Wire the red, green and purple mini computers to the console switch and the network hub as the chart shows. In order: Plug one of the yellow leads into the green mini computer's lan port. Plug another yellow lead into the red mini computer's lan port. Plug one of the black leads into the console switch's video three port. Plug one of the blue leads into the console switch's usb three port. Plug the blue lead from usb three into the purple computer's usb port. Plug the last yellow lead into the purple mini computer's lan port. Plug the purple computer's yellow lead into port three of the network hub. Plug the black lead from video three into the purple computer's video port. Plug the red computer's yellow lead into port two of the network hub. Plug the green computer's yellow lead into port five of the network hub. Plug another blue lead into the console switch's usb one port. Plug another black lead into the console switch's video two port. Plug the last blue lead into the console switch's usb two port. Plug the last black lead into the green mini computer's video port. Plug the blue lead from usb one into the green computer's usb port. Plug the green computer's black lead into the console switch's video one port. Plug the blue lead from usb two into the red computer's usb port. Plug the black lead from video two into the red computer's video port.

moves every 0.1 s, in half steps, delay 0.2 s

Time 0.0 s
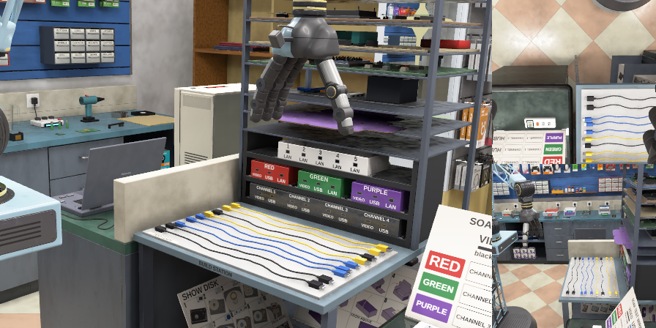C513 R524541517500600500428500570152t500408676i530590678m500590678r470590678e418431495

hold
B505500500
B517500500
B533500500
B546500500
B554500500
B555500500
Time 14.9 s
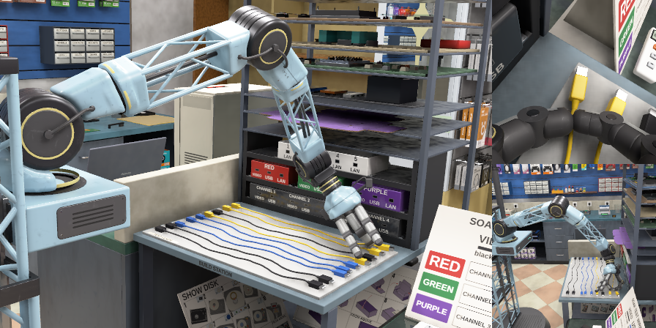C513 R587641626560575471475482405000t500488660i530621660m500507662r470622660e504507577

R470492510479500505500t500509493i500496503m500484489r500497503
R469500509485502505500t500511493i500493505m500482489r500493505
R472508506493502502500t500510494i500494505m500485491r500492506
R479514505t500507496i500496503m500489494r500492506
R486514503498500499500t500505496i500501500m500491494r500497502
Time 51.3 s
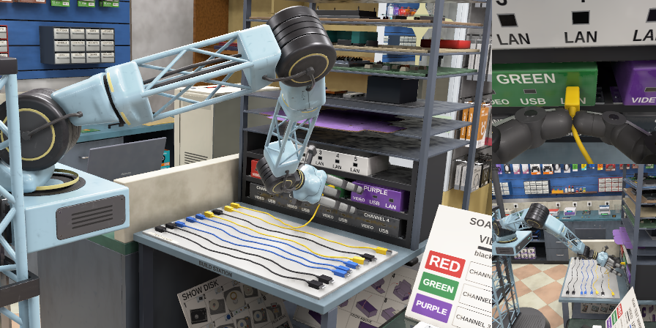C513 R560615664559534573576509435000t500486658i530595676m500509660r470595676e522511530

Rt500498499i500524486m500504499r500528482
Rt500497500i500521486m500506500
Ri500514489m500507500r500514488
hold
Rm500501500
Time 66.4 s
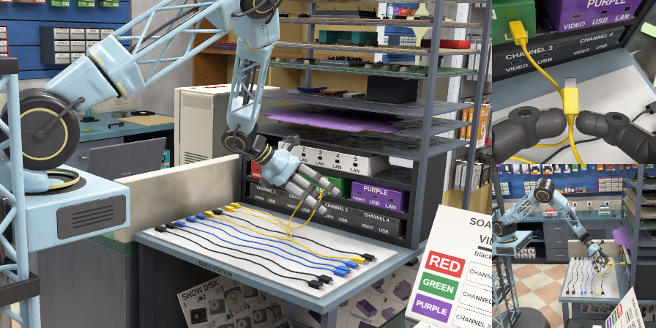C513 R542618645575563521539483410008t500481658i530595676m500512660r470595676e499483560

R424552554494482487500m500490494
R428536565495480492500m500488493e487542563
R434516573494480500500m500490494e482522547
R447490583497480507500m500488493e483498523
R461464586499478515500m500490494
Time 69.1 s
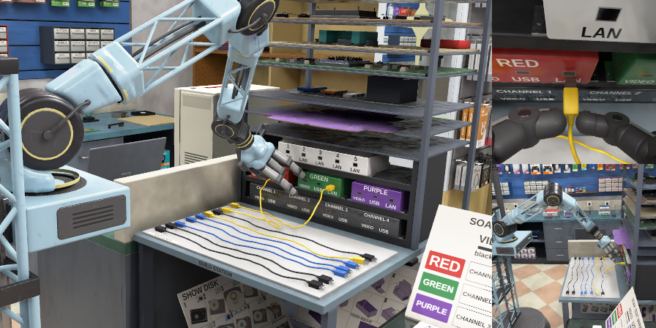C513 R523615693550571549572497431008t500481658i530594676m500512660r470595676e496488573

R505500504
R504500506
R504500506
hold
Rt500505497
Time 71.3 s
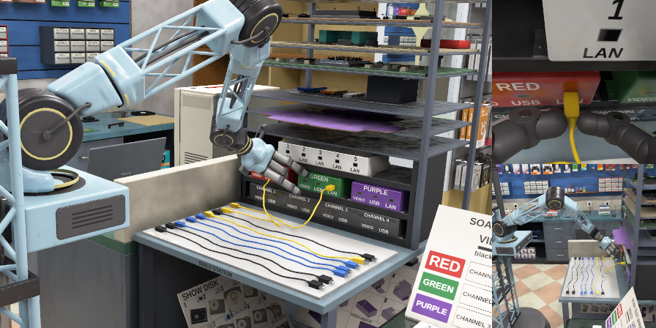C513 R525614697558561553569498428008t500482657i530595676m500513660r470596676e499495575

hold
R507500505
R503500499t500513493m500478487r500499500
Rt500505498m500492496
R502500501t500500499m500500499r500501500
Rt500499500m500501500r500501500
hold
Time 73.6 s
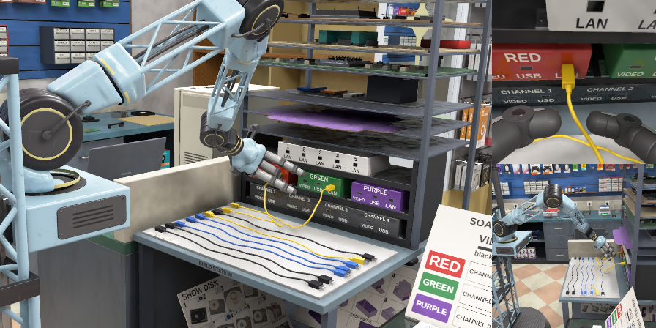C513 R519613689559561553569497427023t500476658i530624657m500522660r470623658e498491572

R487496484
R472494466500498500500
R467488453497492501500
R472488449494486500500
R485488445489478500500
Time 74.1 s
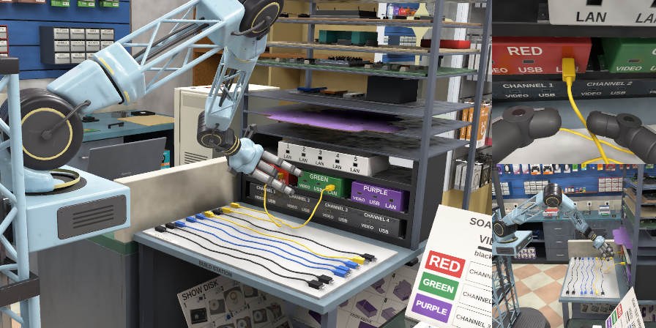C513 R515612685558561554570497428023t500476658i530624657m500522660r470623658e498487568

R494488444487470501500
R505488442484466502500
R512490440484466502500
R517492438483466504500
R526496437481466504500
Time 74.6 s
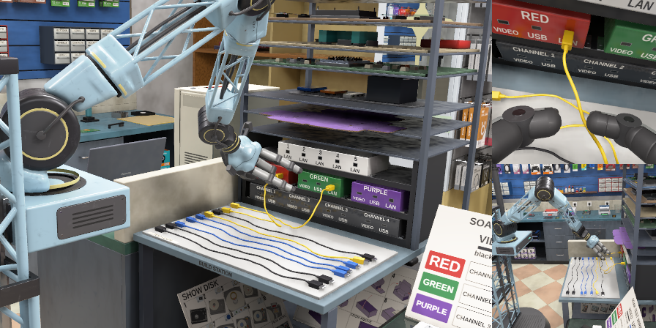C513 R512610670545567559584491447023t500476658i530624657m500522660r470623658e497475553

R535500436480468501500
R541502437478468500500
R548506435476470502500
R555510433474472501500
R564514434474474501500
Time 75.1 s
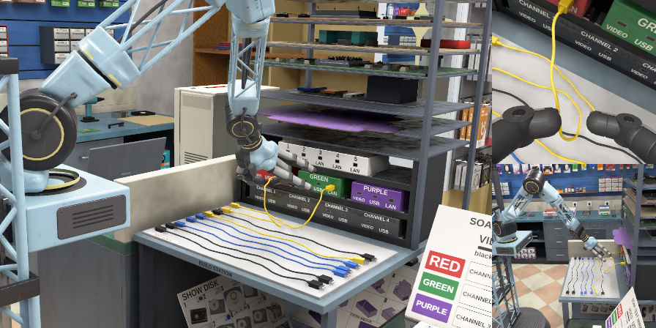C513 R519610654527577557596484476023t500476658i530624657m500522660r470623658e491464544

R567516436472476500500
R571518437468476499500
R571520444467478496500
R571522450468480494500
R567522453466480493500
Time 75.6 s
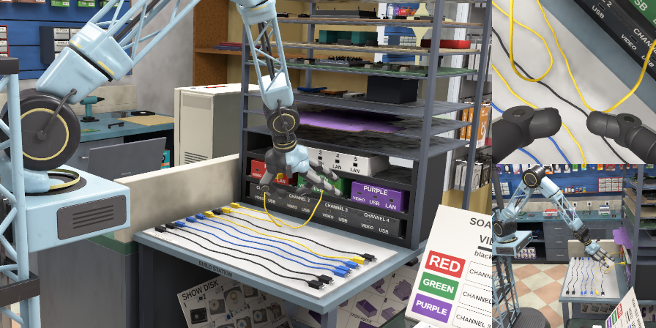C513 R534614638516588544598482500023t500476658i530624657m500522660r470623658e483460552

R563522458467482492500
R557522464466482489500
R553522469466482489500
R549520472466482487500
R543520476468482488500
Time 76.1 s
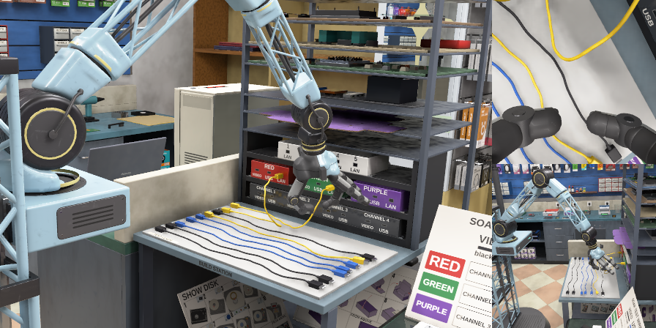C513 R552620624515597518595480526023t500476658i530624657m500522660r470623658e477467573

R538520478469482486500
R538520480467482485500
R532520482468480483500
R528518487470480484500
R527518487470482484500
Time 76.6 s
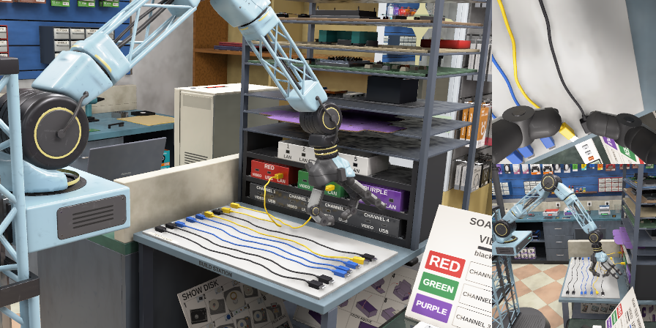C513 R563625617524597494587481546023t500476658i530624657m500522660r470623658e472477590

R524520488470482484500
R519522490472482485500
R516518491474484484500
R514518490478486485500
R514522490485490490500
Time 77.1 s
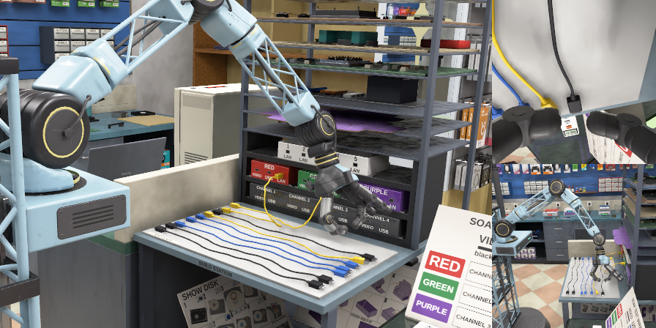C513 R570629613538589476575485564023t500476658i530624657m500522660r470623658e464489606

R517526489491494495500
R512518492
hold
R499500502
hold
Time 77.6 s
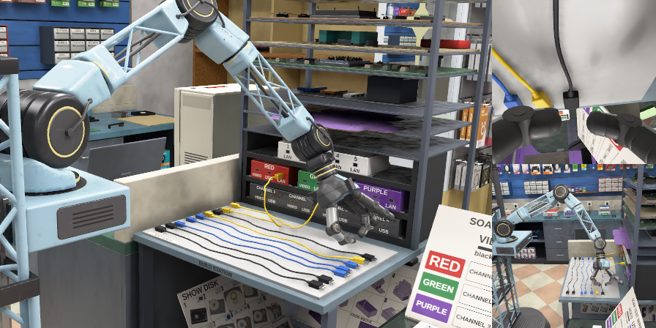C513 R574634610544584470570488570023t500476658i530624657m500522660r470623658e462495611

R500502500500498500500
R493508502500490500500
R486514503500484500500
R483518504500480500500
R485518505500478500500
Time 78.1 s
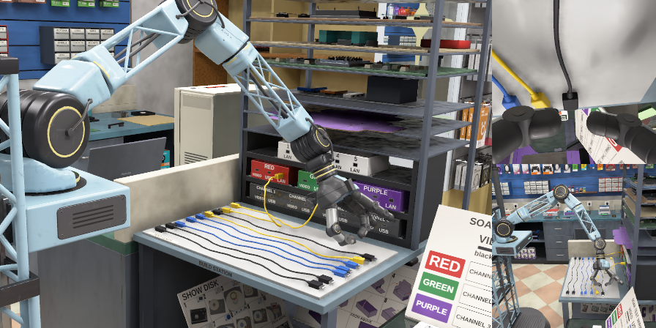C513 R573635611546584472567488573023t500476658i530624657m500522660r470623658e461495611

R483518504500478500500
R485518505500480500500
R493518502500486500500
R503520497
R511516494
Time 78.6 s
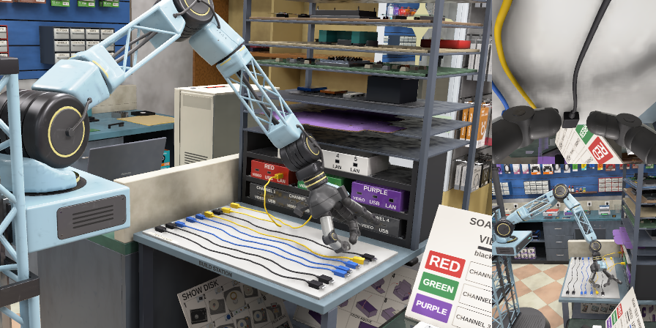C513 R569640612550584481553488584023t500476658i530624657m500522660r470623658e460495612

R514510490
R515504489
R516500487
R517500489
R517500489
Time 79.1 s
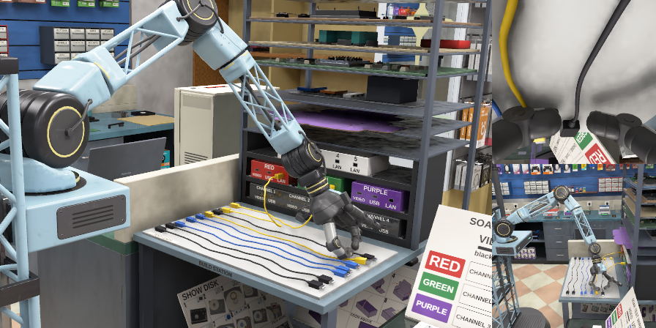C513 R572643610551584481552488585023t500476658i530624657m500522660r470623658e464497611

R517502489
R517500489
R514502492
R510502495
hold
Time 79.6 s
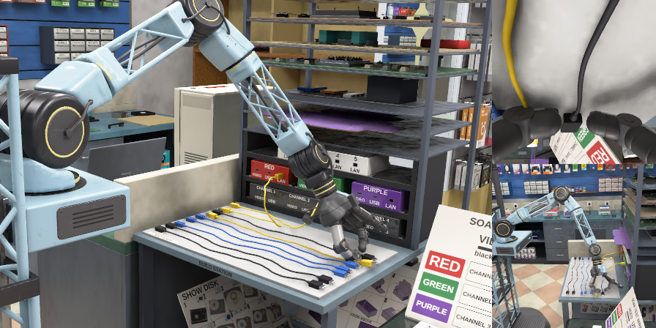C513 R577643607550584481552488585023t500476658i530624657m500522660r470623658e467497609

hold
R501500498t500502500m500498500
Rt500505500m500495500
Rm500495500
Rt500504500m500495500
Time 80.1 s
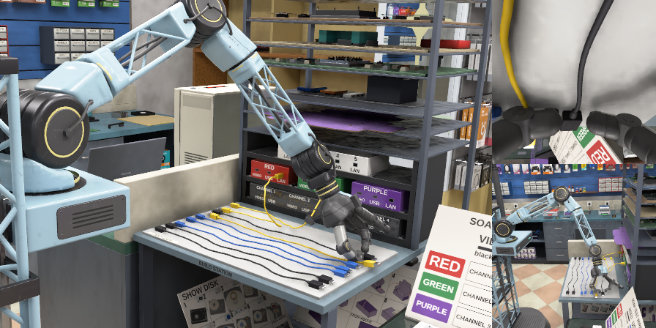C513 R577643607550584481552488585020t500477658i530624657m500520660r470623658e468498609

Rt500504500m500495500
Rt500499500m500499500
Rt500501499i500498502m500496498r500499500
Rt500502498i500496504r500497502
Ri500495505m500496498r500496503
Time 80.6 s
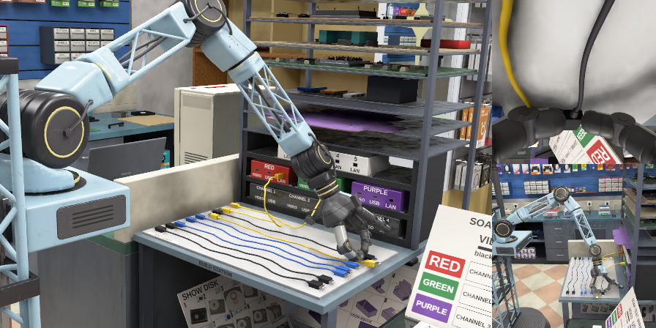C513 R577643607551584481552488585014t500480658i530624657m500517661r470623659e468498609

Ri500493506r500499501
Ri500492506r500501499
Ri500495504
Ri500495503r500501499
Ri500496503m500495498r500498501
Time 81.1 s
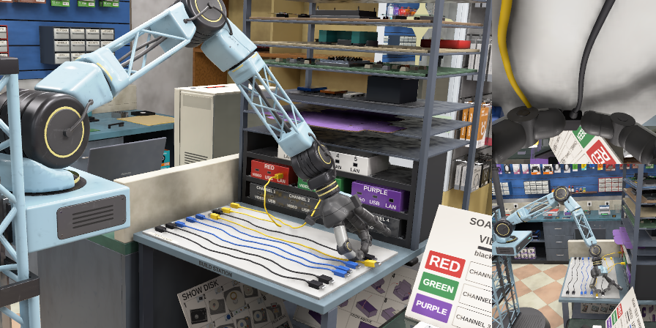C513 R577643607551584481552488585014t500480658i530615664m500516660r470616664e468498609

Rt500505497m500491495r500495503
R500496500t500507496i500492505m500489494r500492505
R500490500r500492505
R501484498i500492505r500492505
R501478498i500492505r500492505
R500474500t500504498i500492505m500493497r500492505
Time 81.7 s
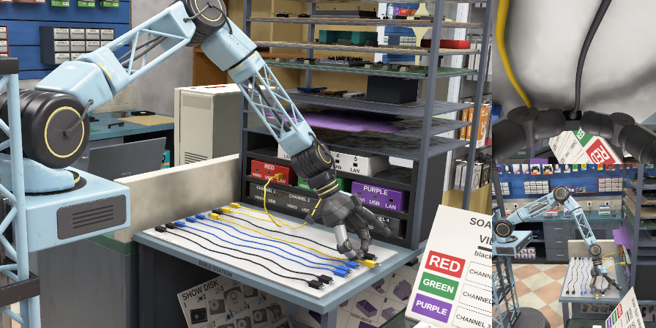C513 R577642607551584482552488585013t500480658i530608669m500516660r470609669e467496608

R500482500i500492505r500492504
R500492500i500494503r500493503
Rr500495502
hold
Ri500498501r500498501
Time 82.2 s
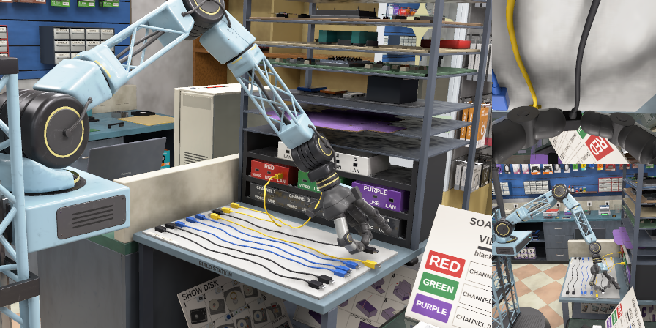C513 R577638607551584481552488585013t500480658i530598675m500516660r470597675e467493607

hold
hold
R499500502
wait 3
R500486500
R498470499
